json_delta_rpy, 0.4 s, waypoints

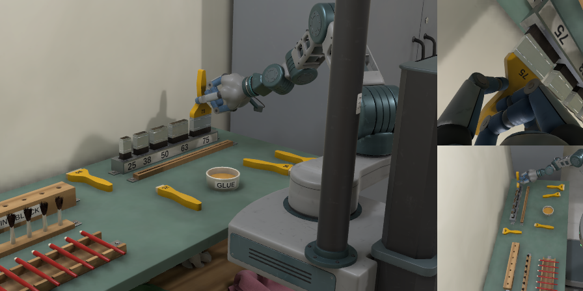R 673 -316 142, 92 13 -36, -12 99 5, 12, tips 0 -16 157, -15 0 128, 0 15 159, 23 0 97. Base. Camera -534 1012 615, 62 -72 -33, -75 -66 2

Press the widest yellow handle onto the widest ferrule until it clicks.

{"arm": {"position": {"x": -1.0, "y": 0.9, "z": -2.2}, "rotation": {"roll": 0.1, "pitch": 0.3, "yaw": -0.2}, "grip": 0.00, "thumb": {"thumb_x": 0.0, "thumb_y": 6.2, "thumb_z": -2.9}, "index": {"index_x": -3.3, "index_y": 0.0, "index_z": -3.2}, "middle": {"middle_x": 0.0, "middle_y": -9.7, "middle_z": -4.1}, "ring": {"ring_x": 0.8, "ring_y": 0.0, "ring_z": 1.8}}}
